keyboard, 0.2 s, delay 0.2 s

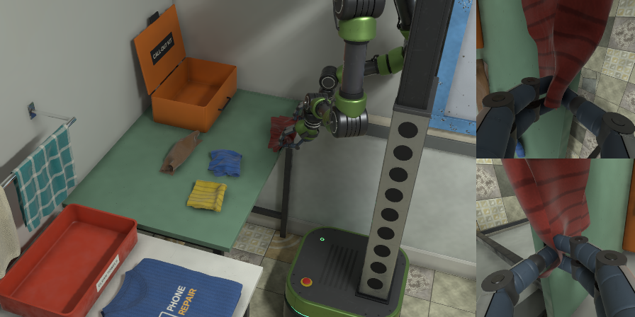R 256 1372 2090, -67 70 25, -65 -72 24, 0, tips 0 -6 146, 12 5 147, -12 6 148. L 188 1371 1907, -67 70 25, 65 72 -24, 0, tips 0 10 146, 12 -7 148, -12 -5 147. Base. Camera 1401, 1 60 80, 100 -1 0

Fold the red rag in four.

R> a10 r13 w5 l1 L> a11 r12 w4 l1
